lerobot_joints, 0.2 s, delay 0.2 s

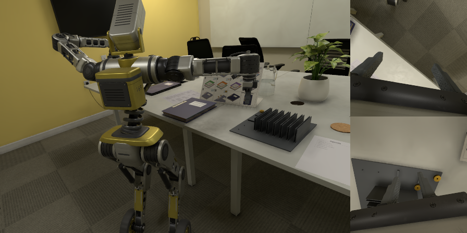R joints 40 92 -50 94 91 -80 100, 349 -526 116, 0 0 -100, 99 -14 0, 40. L joints -22 124 29 116 120 -80 38, 364 301 274, 0 0 -100, 0 100 0, 110. Torso joints 367. Base. Camera -817 -524 548, 85 33 -40, 31 -94 -10
{"right_j1.pos": 40.1, "right_j2.pos": 91.7, "right_j3.pos": -49.9, "right_j4.pos": 93.9, "right_j5.pos": 90.7, "right_j6.pos": -79.9, "right_j7.pos": 100.4, "right_grip.pos": 36, "left_j1.pos": -21.6, "left_j2.pos": 123.6, "left_j3.pos": 29.0, "left_j4.pos": 116.3, "left_j5.pos": 119.6, "left_j6.pos": -79.6, "left_j7.pos": 38.3, "left_grip.pos": 100, "t1.pos": 367.3, "forward.pos": 0.0, "left.pos": 0.0, "turn_left.pos": 0.0}

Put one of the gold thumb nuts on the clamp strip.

{"right_j1.pos": 39.7, "right_j2.pos": 88.9, "right_j3.pos": -49.0, "right_j4.pos": 75.1, "right_j5.pos": 91.2, "right_j6.pos": -80.6, "right_j7.pos": 97.1, "right_grip.pos": 36, "left_j1.pos": -21.6, "left_j2.pos": 123.7, "left_j3.pos": 29.0, "left_j4.pos": 116.3, "left_j5.pos": 119.6, "left_j6.pos": -79.6, "left_j7.pos": 38.3, "left_grip.pos": 100, "t1.pos": 367.3, "forward.pos": 0.0, "left.pos": 0.0, "turn_left.pos": 0.0}
